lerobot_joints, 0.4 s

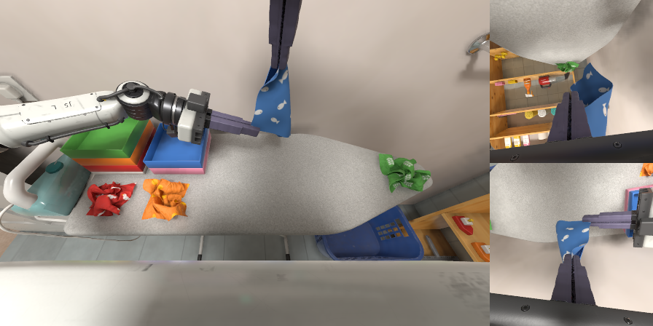R joints 149 13 -115 93 -55 83 85, 445 -59 1221, 35 -12 -93, 31 95 0, 2. L joints 82 49 -93 106 -30 34 -75, 443 -22 1059, 0 -95 -31, 100 0 0, 2. Torso joints 386. Base. Head 0 55. Camera 142 0 1344, 57 0 -82, 0 -100 0
{"right_j1.pos": 149.4, "right_j2.pos": 13.3, "right_j3.pos": -114.6, "right_j4.pos": 93.5, "right_j5.pos": -55.0, "right_j6.pos": 82.7, "right_j7.pos": 84.7, "right_grip.pos": 1, "left_j1.pos": 82.0, "left_j2.pos": 49.2, "left_j3.pos": -92.7, "left_j4.pos": 105.8, "left_j5.pos": -29.5, "left_j6.pos": 33.8, "left_j7.pos": -75.3, "left_grip.pos": 1, "t1.pos": 385.9, "forward.pos": 0.0, "left.pos": 0.0, "turn_left.pos": 0.0, "pan.pos": 0.0, "tilt.pos": 54.9}

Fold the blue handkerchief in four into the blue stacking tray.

{"right_j1.pos": 147.6, "right_j2.pos": 19.4, "right_j3.pos": -114.4, "right_j4.pos": 94.6, "right_j5.pos": -52.2, "right_j6.pos": 79.5, "right_j7.pos": 88.1, "right_grip.pos": 0, "left_j1.pos": 89.0, "left_j2.pos": 50.1, "left_j3.pos": -96.3, "left_j4.pos": 106.9, "left_j5.pos": -32.9, "left_j6.pos": 35.4, "left_j7.pos": -68.5, "left_grip.pos": 0, "t1.pos": 385.9, "forward.pos": 0.2, "left.pos": 0.0, "turn_left.pos": 0.0, "pan.pos": 0.0, "tilt.pos": 54.9}
